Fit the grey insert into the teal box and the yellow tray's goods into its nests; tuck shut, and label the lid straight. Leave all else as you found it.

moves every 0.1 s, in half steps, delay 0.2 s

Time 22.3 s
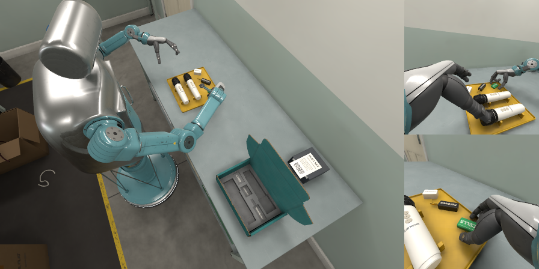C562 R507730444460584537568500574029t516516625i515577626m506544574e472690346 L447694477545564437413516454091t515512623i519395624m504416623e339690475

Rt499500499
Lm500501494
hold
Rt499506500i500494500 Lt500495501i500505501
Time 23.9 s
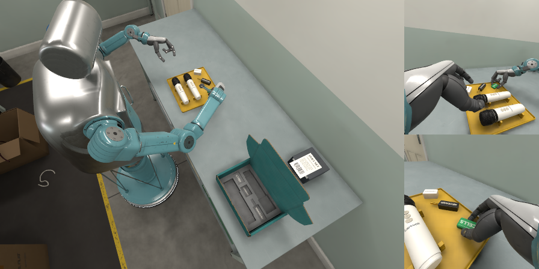C562 R507730444460584537568500574013t517527624i516565625m506544567e472690346 L447694477545564437413516454030t515485624i516424625m507456574e339690475

R500494500t500511497i501490497m500500497 L518498490501500508500i499489501m500500502
R502480499t500509498i501491498m500501498 L533498478501502515500
R502464499t500505499i500495499 L551502465503502522500
R501448496t500504499i500496499 L567508454504504530500e584476564
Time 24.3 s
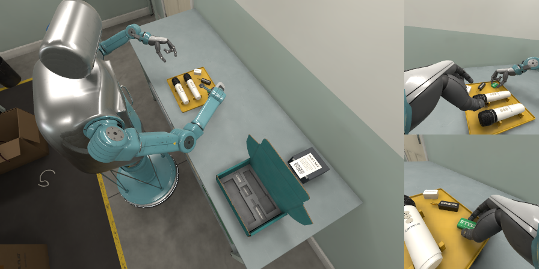C562 R507729444460584537568500573013t516527624i516565625m506544564e472690346 L450693475542566437412513454034t515487625i515419625m506456574e341689477

R503434490m500500501 L577518448506504536500e614488556
R505426477501504502500 L581530447507504538500e632504533
R507426459501508502500t500506499i501494499 L579542447508506535500
R510432437500512500500t500508498i501492498e520500440 L570552451506506530500
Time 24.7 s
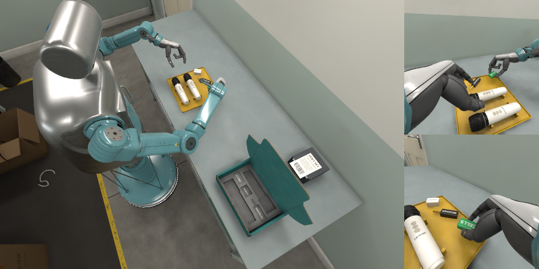C562 R507718442460584537568500573014t516526624i515566625m506545563e474689344 L463697466524576439410494457035t515487625i515419625m506456574e357685488

R512442420500516500500t500510498i501490497e523500424 L555560462504506524500
R515452408500518500500t501511498i502489497m500500499e517504416 L536560475503504516500
R517460401501518502500t501513497i502488496 L517550488503502508500
R517468397499518503500t501514496i502486496 L507536495
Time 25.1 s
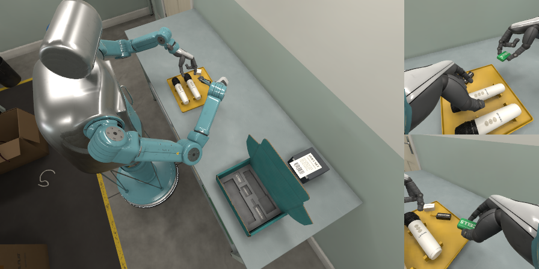C562 R510704428465584541575499566014t516526624i515565625m506544564e478688332 L475708457505581441411477461035t515487625i515418625m506456574e381688487

R517476395498518501500i502487496 L501520497
R517486395500520500500m500501500 L499508498
R518494394501520502500 L500502500
R519500400501518502500
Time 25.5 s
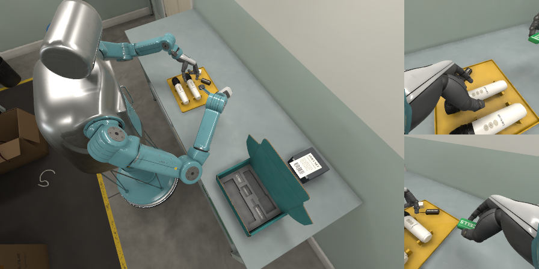C562 R513698407471584546584500555013t516527624i516565625m506545563e479690314 L477715455503581442411476461035t515487625i515418625m506456574e384691485

R516506412498516501500t502515496i502485495
R512508430498514501500t502512497i501488496
R508510451498510501500t501507498i500493498
R505508473t501505499i500495499
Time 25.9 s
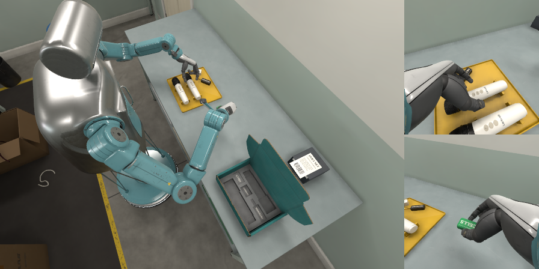C562 R517698387476584549590500543014t516527624i516565625m506545563e474690297 L477715456504581442411476461035t515487625i515418625m506456574e384691484

R502502489500502500500i501494499
R499500498t501507499
Rt500508499i501493499
hold
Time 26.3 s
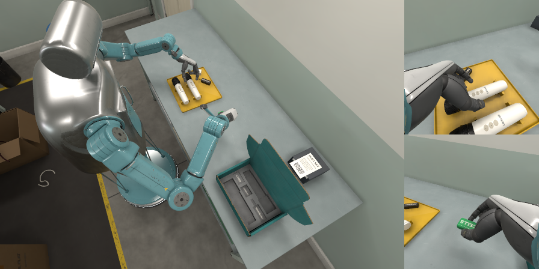C562 R518699382478584550592500540015t517526624i515566625m506545563e471690291 L477715456504581442411476461035t515487625i515418625m506456574e384691484

hold
Rt501505499i501493498 L500506500
Rt500504499i500495498m500499501 L499516503
Rt500503499i500496499m500499502 L499528503500502500500
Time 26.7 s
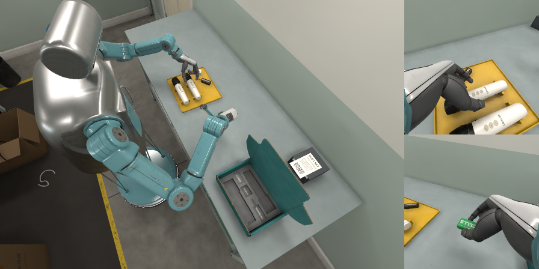C562 R517699382478584550592500540014t516526624i515566625m506545563e471690291 L477715456504581442411476461035t515487625i515418625m506456574e384691484

Rm500499503 L499534504
Rt500505499i501495499 L501536502
Ri501494499m500500501 L500534500
Rt500506499 L500526500
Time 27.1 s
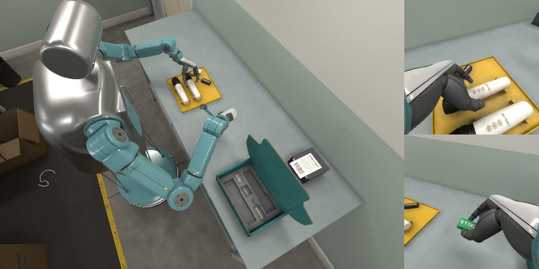C562 R517700382478584550592500540014t516526624i515566625m506544565e471690291 L477721456503581442411476461035t515487625i515418625m506456574e383692484

Ri501494499m500500499 L500518500
hold
Rt501505499
hold
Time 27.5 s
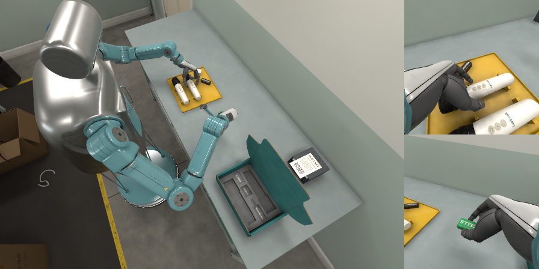C562 R517699382478584550592500540014t516526624i515566625m506544565e471690291 L477726456503581442411476461035t515487625i515418625m506456574e382694482

Rt500504499m500500501
Ri500495499
Lt500493500i500506500
Rm500500501 Lt500487500i500511500
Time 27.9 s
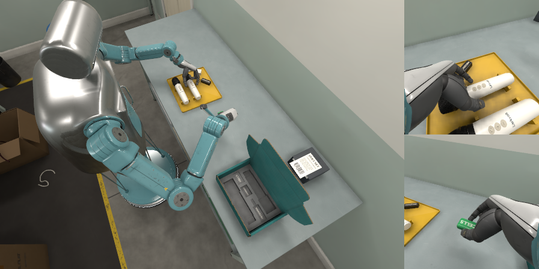C562 R517699382478584550592500540014t516526624i515566625m506544565e471690291 L477726456503581442411476461035t515487625i515418625m506456574e382694482

Lt500487500i500512500
Rm500500501 Lt500496499i501504499
Lt501487496i502512497m500500498
Lt502477493i503521494m500500497
